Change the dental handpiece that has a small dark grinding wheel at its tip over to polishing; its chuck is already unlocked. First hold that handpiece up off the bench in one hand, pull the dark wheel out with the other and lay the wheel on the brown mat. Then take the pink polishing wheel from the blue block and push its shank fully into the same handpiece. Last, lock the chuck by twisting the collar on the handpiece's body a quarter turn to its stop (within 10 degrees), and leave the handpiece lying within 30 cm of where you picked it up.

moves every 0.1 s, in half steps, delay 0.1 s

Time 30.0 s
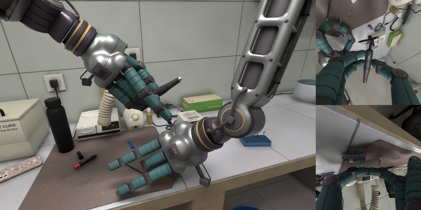C522 R491604369439567542432483429000t500483708i537648720m500511710r463648720e580440336 L495543383566567534494459591020t500523732i537480734m500475734r463376732e412456248

R501504498
hold
hold
hold
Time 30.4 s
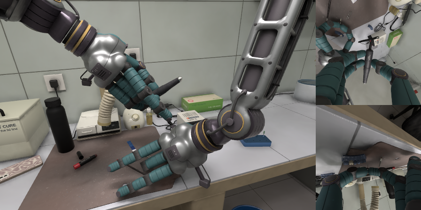C522 R491606369439567543432483429000t500483708i537648720m500511710r463648720e580441336 L495543383566567534494459591020t500523732i537480734m500475734r463376732e412456248

hold
Rt500501500i500503497r500503497
Ri500501499m500499499r500501499
Rt500499500i500501500m500501500r500501500
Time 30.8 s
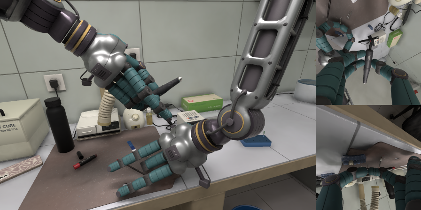C522 R491606369439567543432483429000t500483708i537647721m500511710r463647721e580441336 L495543383566567534494459591020t500523732i537480734m500475734r463376732e412456248

Rt500498500m500502500
Rt500497500m500503500 Li500516494m500528488
Rt500496500m500503500
R503496499t500493500i500504497m500507500r500504497
